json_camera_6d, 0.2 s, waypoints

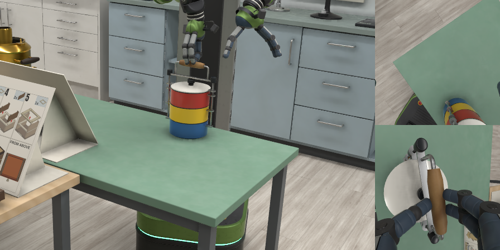R 16 -216 1859, -11 98 -16, -39 -19 -90, 13, tips 0 -15 144, 12 15 145, -12 16 146. L 200 -215 1692, 7 100 -1, -95 6 -32, 126, tips 0 88 137, 12 -87 139, -12 -87 138. Base. Camera 670, 5 -94 -33
{"right": {"position": [0.016, -0.216, 1.859], "rotation": [0.914, 0.033, -0.404, -0.390, -0.194, -0.900], "gripper": 0.013, "thumb": [0.000, -0.015, 0.144], "index": [0.012, 0.015, 0.145], "middle": [-0.012, 0.016, 0.146]}, "left": {"position": [0.200, -0.215, 1.692], "rotation": [0.319, -0.028, -0.947, -0.945, 0.062, -0.320], "gripper": 0.126, "thumb": [0.000, 0.088, 0.137], "index": [0.012, -0.087, 0.139], "middle": [-0.012, -0.087, 0.138]}, "base": [0.000, 0.000, 0.000]}

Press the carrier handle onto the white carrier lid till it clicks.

{"right": {"position": [0.016, -0.214, 1.859], "rotation": [0.914, 0.034, -0.404, -0.390, -0.194, -0.900], "gripper": 0.000, "thumb": [0.000, 0.011, 0.131], "index": [0.012, -0.008, 0.135], "middle": [-0.012, -0.011, 0.131]}, "left": {"position": [0.200, -0.215, 1.692], "rotation": [0.319, -0.028, -0.947, -0.945, 0.063, -0.320], "gripper": 0.126, "thumb": [0.000, 0.088, 0.137], "index": [0.012, -0.086, 0.139], "middle": [-0.012, -0.088, 0.138]}, "base": [0.000, 0.000, 0.000]}
